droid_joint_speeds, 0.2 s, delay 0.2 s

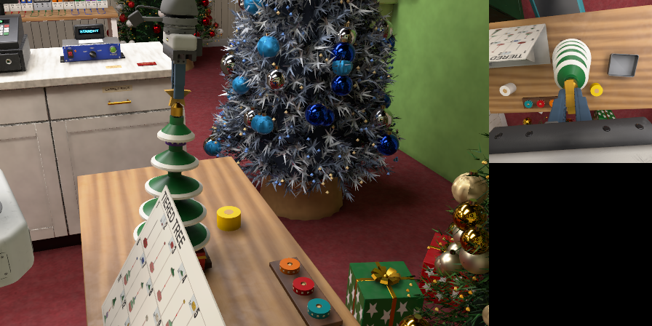R joints -3 16 107 -2 64 18, 514 21 1129, -10 -3 -99, 24 97 -6, 12. Torso joints 572. Camera 83 -911 1429, 49 77 -41, 84 -54 0

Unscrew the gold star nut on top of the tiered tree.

[0.01, -0.01, 0.02, 0.00, -0.01, -0.01, 1.00, 0.000]
